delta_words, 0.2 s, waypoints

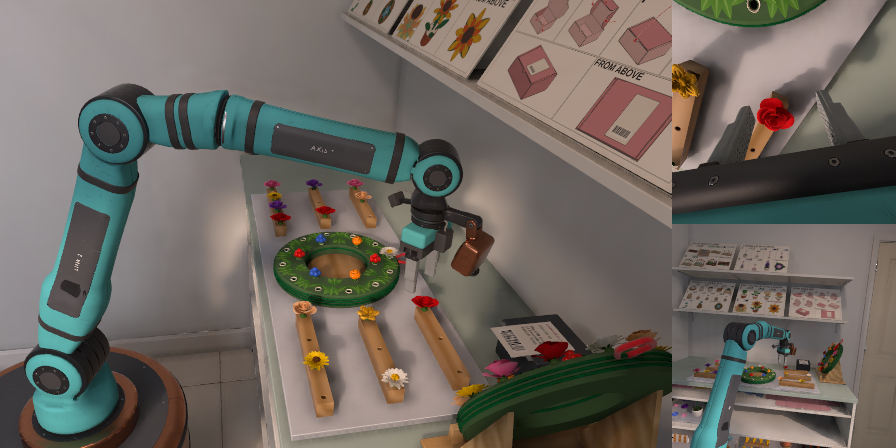R 185 565 881, 0 100 0, 61 0 79, 66. Base. Camera 1499, 2 46 89, 100 -4 0

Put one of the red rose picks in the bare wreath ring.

R right 7 down 3 near 25 cw 7 open 1 B500500500
